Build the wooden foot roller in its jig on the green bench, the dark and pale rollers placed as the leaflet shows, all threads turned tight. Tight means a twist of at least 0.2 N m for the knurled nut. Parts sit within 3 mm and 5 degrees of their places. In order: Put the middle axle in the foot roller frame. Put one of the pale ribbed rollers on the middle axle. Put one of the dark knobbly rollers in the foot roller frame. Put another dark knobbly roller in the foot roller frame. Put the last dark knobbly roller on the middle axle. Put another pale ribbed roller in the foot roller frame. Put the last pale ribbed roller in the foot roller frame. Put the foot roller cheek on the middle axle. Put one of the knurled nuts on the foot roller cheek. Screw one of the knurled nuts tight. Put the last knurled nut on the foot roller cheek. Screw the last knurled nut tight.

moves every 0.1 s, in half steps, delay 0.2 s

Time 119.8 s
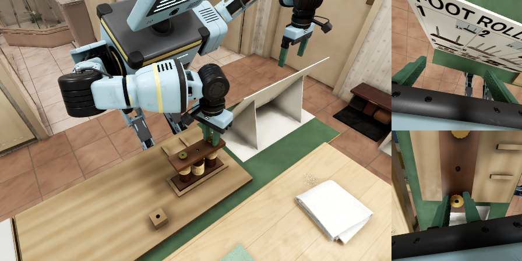C545 R507640377501600501430500571025e430584367 L587616457500600501422501437110e572564533

R500502500500606502500e503480510
R500502500500606502500
R500502500500606502500
R500502500502608502500e501478512
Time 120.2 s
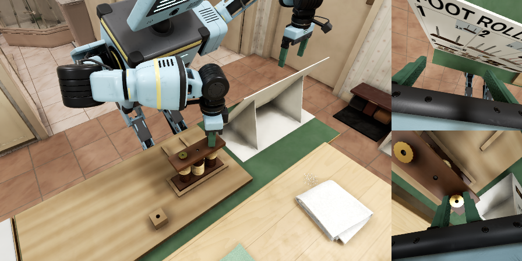C545 R507640377501600501503499600025e430579369 L587616457500600501422501437110e572564533

R500502500502608500500
R500502500500606500500
R500502500500606502500
R500500500500606502500e503474516
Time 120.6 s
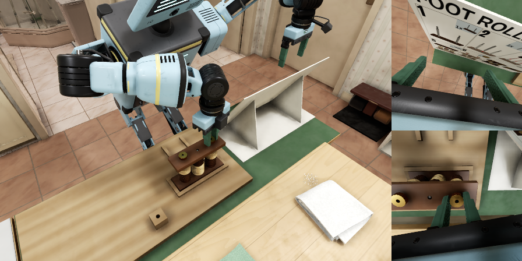C545 R507640377501600501575499566025e430574371 L587616457500600500422501437110e572564533

R500500500500608500500
R500500500500606500500
R500500500500604502500
R500500500500604502500e505492508
